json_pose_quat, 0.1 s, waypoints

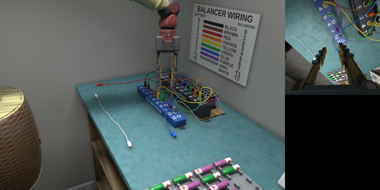R 709 -110 181, -9 -17 -98, 89 -45 0, 40. Base. Camera 239 -877 576, 38 80 -45, 90 -43 0
{"arm": {"position": [0.709, -0.110, 0.181], "rotation": [0.048, 0.849, 0.521, -0.081], "gripper": 0.040}, "base": [0.000, 0.000, 0.000]}

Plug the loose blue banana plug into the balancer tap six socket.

{"arm": {"position": [0.705, -0.118, 0.179], "rotation": [0.043, 0.887, 0.452, -0.084]}, "base": [0.000, 0.000, -0.001]}
